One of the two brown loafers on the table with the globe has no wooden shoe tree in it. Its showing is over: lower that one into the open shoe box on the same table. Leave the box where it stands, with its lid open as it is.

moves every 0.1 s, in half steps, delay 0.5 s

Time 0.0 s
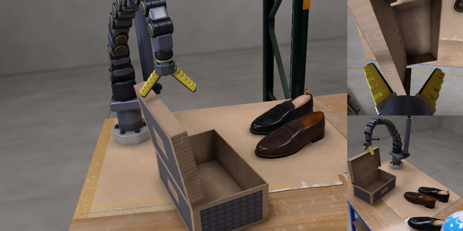C527 R491596466500600500600500504088e470540509

hold
R501490501
R504476501
R516464509500496500500
R533456517499490501500
R555464528496480502500
R576484541493468502500
R588502549492462500500
R589516556492460500500
R585526564492458500500
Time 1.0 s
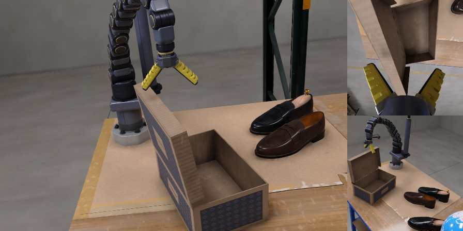C527 R495589468499600500600501508088e472538510

R580534567492458500500
R577540567490458499500
R577542570491458498500
R574544570491458498500
R572548570491460498500
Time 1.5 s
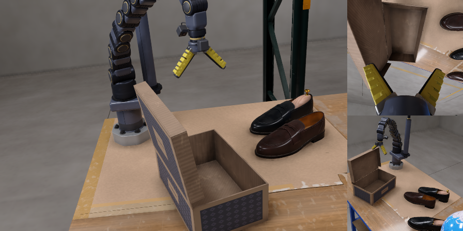C527 R519591483500600491589504544088e486538522

R570548569491460495500
R569548570493458496500
R567550572494460495500
R570550571493460493500
R567550569494458495500
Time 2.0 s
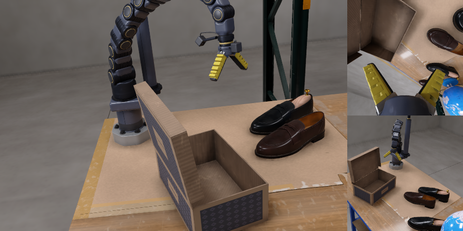C527 R538602500506599485569507572088e498541538

R569550570494458495500
R567550569494460492500
R566552567495458490500
R567556566495458493500
R568556564495458493500
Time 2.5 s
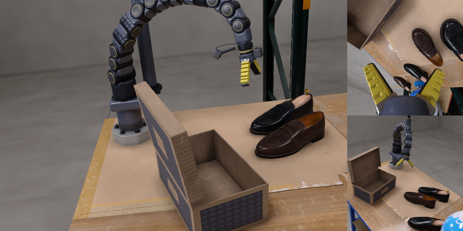C527 R556615519517597483536510593088e508549550

R568558562498458490500
R564564558498458490500
R563564549498458490500
R556568537498460490500
R542562522498468493500
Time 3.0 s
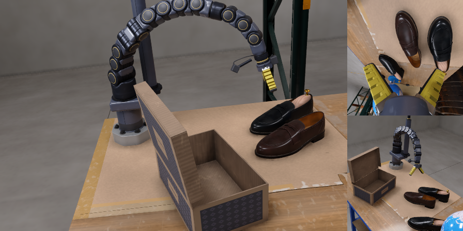C527 R575630538529595487499514599088e518562557

R526546507498478496500
R516526501500488497500
R504512498501496499500
hold
hold
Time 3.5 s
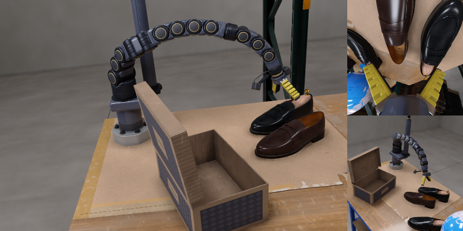C527 R590648550539592498464517592088e526581553

R501502499500500500460
R504512498500500500460
R510524501500500500460
R518542500500500500472
R524554500
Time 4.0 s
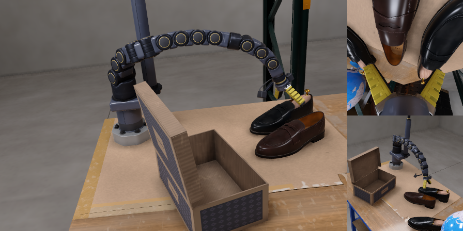C527 R592651550541591501459517590088e527585551

R525558499499500499500
R523558502
R521552500
R518544498
R510538498
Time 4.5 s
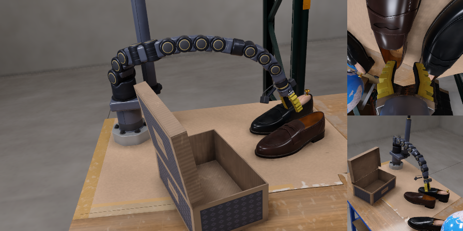C527 R596659550541591501459517590036e531594550

R507526495
R501518499
hold
R500498500
hold
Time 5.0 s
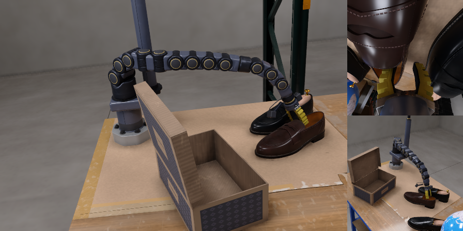C527 R601673550541591501459518590036e535609550

R500500500500500500464
R500500500
hold
hold
hold
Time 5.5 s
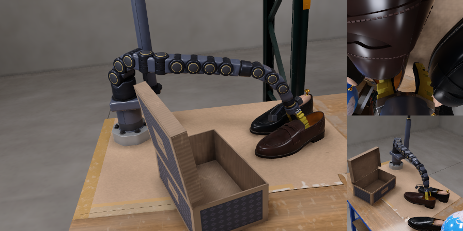C527 R601675550541591501459518590036e535611550

R494502497500494500500
R488502492499488501500
R479502484499480504500
R469500478497472506500
R465500474496468504500
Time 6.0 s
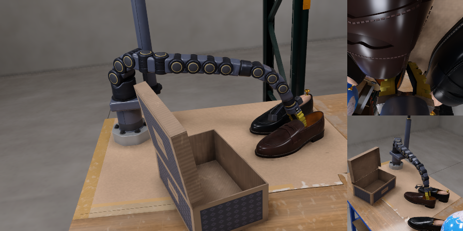C527 R601674550541591501459518590002e535611550

R466500475496466504500
R465498474496466504500
R465498474496466504500
R465498474496466502500
R463498472496466502500
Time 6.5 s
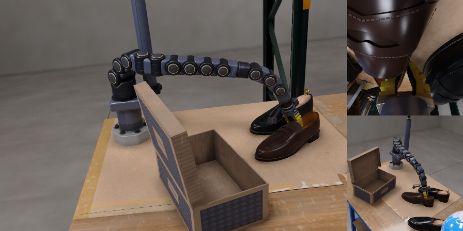C527 R595674546537592507442517579002e531610543

R464498471496466502500
R463498472496466502500e482488473
R463498469494466503500e483480474
R462498468494466503500e482486473
R459500468496466502500
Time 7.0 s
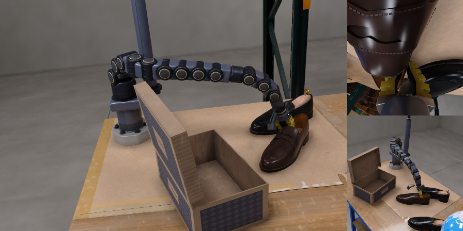C527 R586674539531594515419518556001e524610534

R460500467496466502500
R461498465496466502500
R463498464494466500500e480494474
R464498462494466500500e483484477
R464498462494466500500e483490477
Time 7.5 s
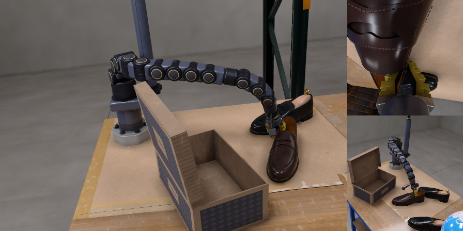C527 R575674531523595520405518528001e519608526

R464498462496466499500e479500473
R467498462496466499500
R467500462496468499500
R470500465496470499500
R477498471497476500500
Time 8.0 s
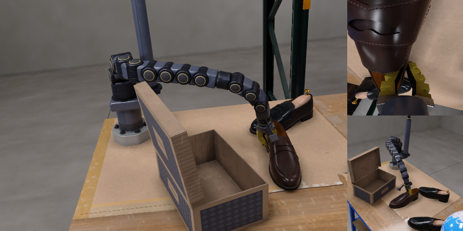C527 R564674520515596522402517492001e513607519

R486496482499484499500
R492496490
hold
hold
R500500500500500500538
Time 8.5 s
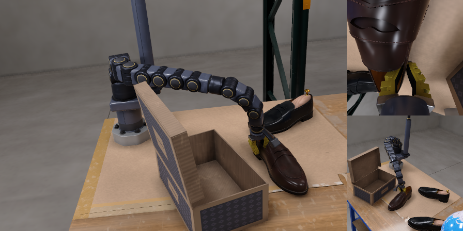C527 R557674512510597522407517467001e508608513

hold
hold
hold
R500498500
R500488500497500500500
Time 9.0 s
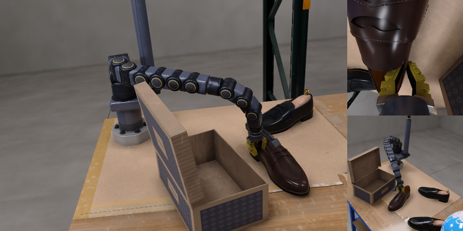C527 R556674511510597522408518464010e507608512

R499474501492500500500
R501454501482502502500
R506440500473502503500
R520446507462502503500e529426566
R533464517452502505500e554428595
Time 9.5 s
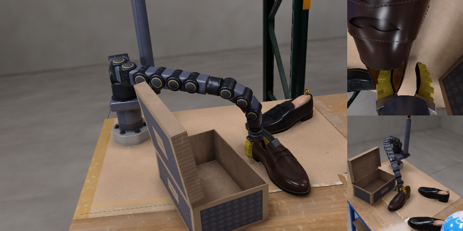C527 R556673511510597522408517464046e507607512

R545474525448498504500e570444614
R550484529446496503500e564474609
R547492532451494504500
R542494528458494502500
R532496518466496502500
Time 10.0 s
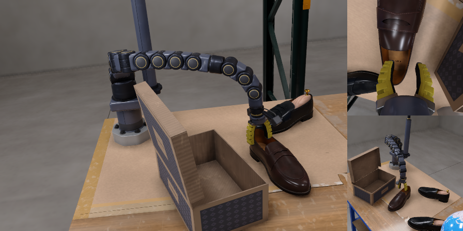C527 R560661512507599492407504462046e513590527

R520498510477498501500
R512498505489498501500
hold
hold
hold
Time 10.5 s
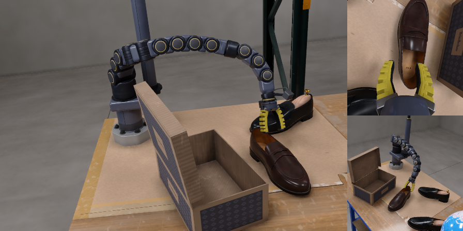C527 R571658519506588453409485460046e525591548

R504514493
R508530485500498500500
R510548477
R508556467
R507554466
R506548470
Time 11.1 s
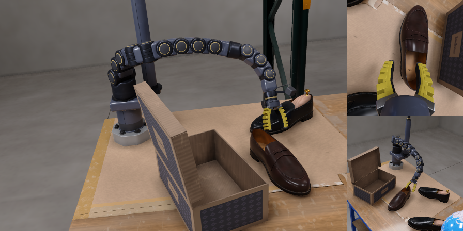C527 R573659519506585448410483461046e527593550

R506536473
R503526476
R502512489
hold
hold
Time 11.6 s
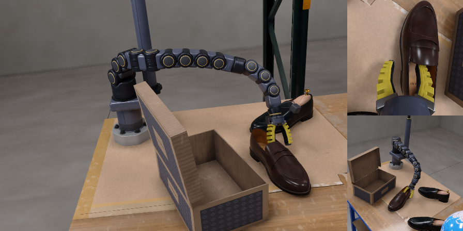C527 R575672512507585448410482460046e529606544

R499500499
R499502499500500500460
R499502499500500500460
R500500500500500500460
hold
hold
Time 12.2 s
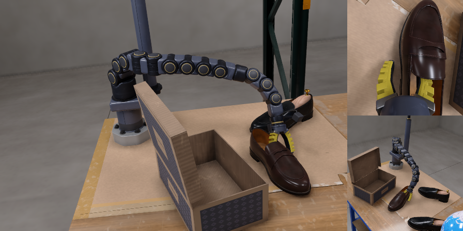C527 R576676509507585448410483460046e530610542

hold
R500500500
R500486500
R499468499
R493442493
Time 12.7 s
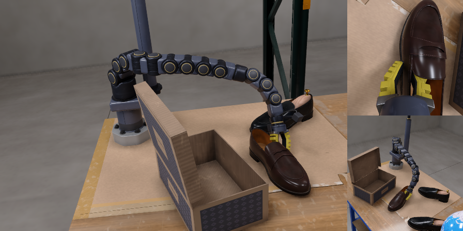C527 R576675509507585448410483460003e530610542

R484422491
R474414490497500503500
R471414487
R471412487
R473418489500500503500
